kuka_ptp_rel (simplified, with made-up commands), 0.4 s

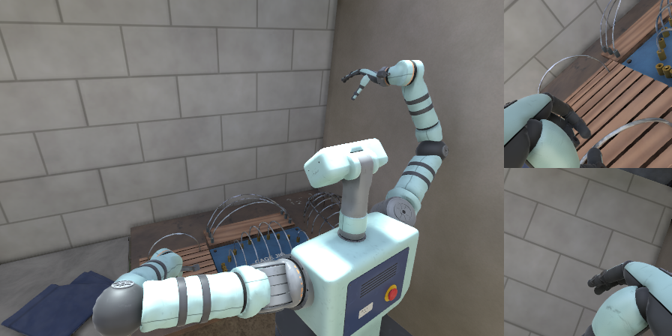R joints 137 97 -60 90 -118 99 -160, 378 -350 687, 62 35 -70, 78 -28 55, 81, tips 13 -10 103, 18 89 104, 3 90 105. L joints 51 106 -69 127 74 -29 52, 408 348 95, 1 -14 -99, -98 20 -4, 6, tips 14 -26 91, 15 -53 92, 5 -36 63. Torso joints 289. Base. Camera -331 513 827, 78 -48 -40, -53 -85 0

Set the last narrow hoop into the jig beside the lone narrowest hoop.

L: PTP_REL {A1 -0.66, A2 -0.29, A3 -0.05, A4 0.04, A5 -2.09, A6 0.17, A7 1.98}
L: GRIP(6.3)
